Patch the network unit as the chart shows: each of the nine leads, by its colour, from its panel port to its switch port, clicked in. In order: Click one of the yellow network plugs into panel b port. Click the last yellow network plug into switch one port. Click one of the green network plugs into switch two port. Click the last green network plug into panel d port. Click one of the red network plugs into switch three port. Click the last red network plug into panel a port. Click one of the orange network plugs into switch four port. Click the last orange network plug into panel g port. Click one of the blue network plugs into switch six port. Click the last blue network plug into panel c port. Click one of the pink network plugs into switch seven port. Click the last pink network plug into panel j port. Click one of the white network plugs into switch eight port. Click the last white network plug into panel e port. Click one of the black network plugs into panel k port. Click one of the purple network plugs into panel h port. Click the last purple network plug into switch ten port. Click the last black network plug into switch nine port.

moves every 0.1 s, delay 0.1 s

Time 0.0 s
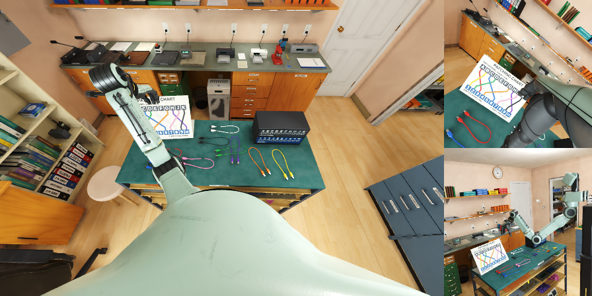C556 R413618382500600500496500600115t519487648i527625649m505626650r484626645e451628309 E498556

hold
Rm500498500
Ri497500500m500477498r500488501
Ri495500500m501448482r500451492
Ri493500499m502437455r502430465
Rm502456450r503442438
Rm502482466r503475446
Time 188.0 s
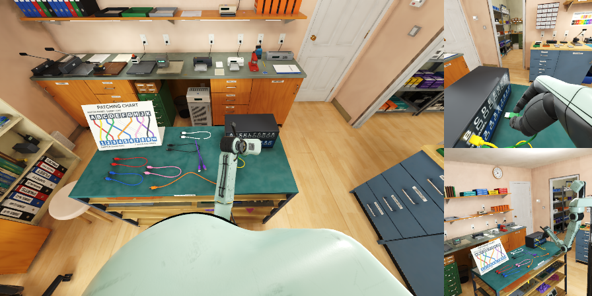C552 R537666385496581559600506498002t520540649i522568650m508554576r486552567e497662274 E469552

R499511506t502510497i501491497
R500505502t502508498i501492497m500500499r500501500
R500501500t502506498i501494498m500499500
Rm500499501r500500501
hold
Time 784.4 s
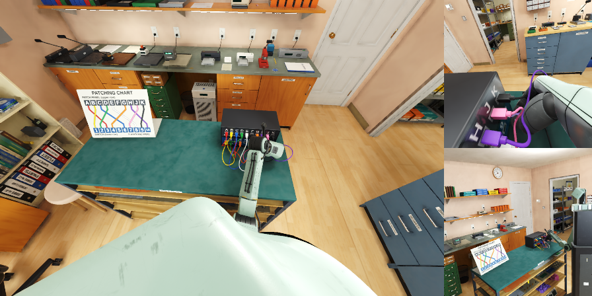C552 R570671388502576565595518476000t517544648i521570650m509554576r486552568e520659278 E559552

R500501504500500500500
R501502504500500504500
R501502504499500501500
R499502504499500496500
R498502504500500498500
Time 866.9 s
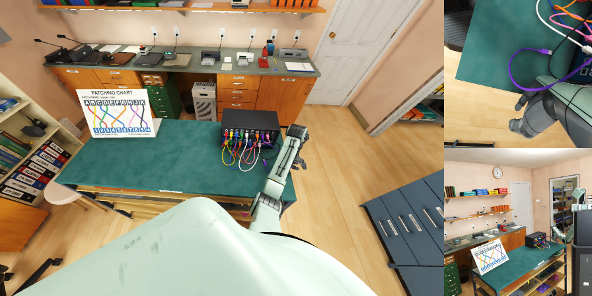C552 R607676354576559473452579537010t519535649i521577650m508552590r487548579e541646293 E559552

R507500500
R501500500500500499500
hold
R500499500
hold
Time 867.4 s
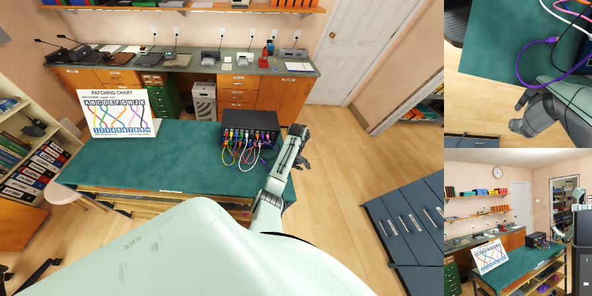C552 R611675354578555470455582536010t519535649i521577650m508552590r487548579e542645294 E559552

hold
hold
hold
hold
hold
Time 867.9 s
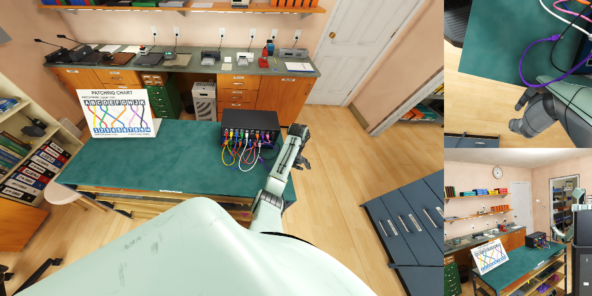C552 R611675354578555470455582536010t519535649i521577650m508552590r487548579e542645294 E559552

hold
hold
hold
hold
hold
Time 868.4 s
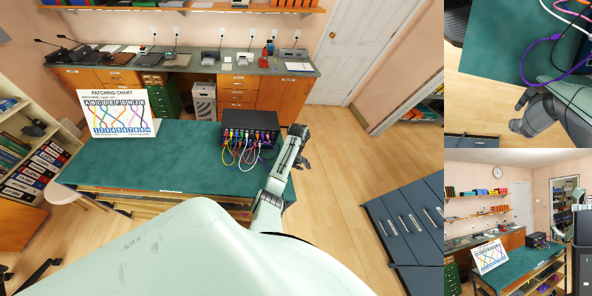C552 R611675354578555470455582536010t519535649i521577650m508552590r487548579e542645294 E559552

hold
hold
hold
hold
hold
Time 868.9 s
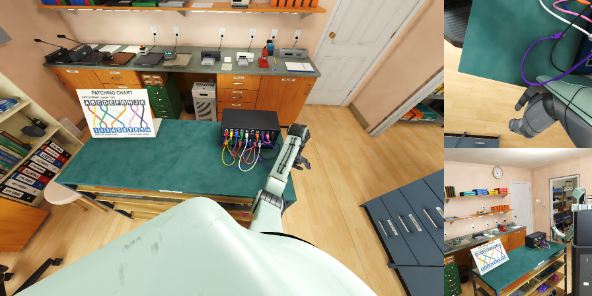C552 R611675354578555470455582536010t519535649i521577650m508552590r487548579e542645294 E559552

R502498499503500501500
R503495499506501502500
R505493498509501503500
R507492497511501504500
R509490497513501505500
